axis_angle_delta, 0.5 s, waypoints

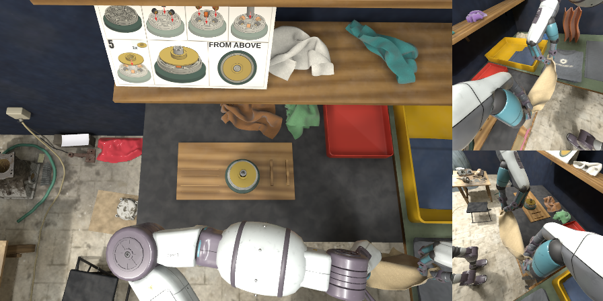R 469 -178 295, -37 -7 -93, 53 80 -27, 0, tips 22 54 150, 31 71 154, 6 68 152. L 431 33 299, -37 -8 -93, -78 56 26, 0, tips 22 -56 150, 30 -68 153, 6 -69 152. Base. Camera 458 383 1209, 25 5 -97, 19 -98 0

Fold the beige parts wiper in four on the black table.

right position: -0.3 -0.1 -5.9; rotation: -0.14 0.99 0.04 0.9; thumb: 0.2 1.2 -0.4; index: -0.1 -1.0 -0.4; middle: 0.0 -0.1 0.0
left position: -0.3 0.0 -5.9; rotation: -0.12 0.99 0.02 0.9; thumb: 0.2 -1.0 -0.4; index: 0.0 0.9 -0.3; middle: 0.0 0.2 -0.1
base: 0.0 0.0 0.0
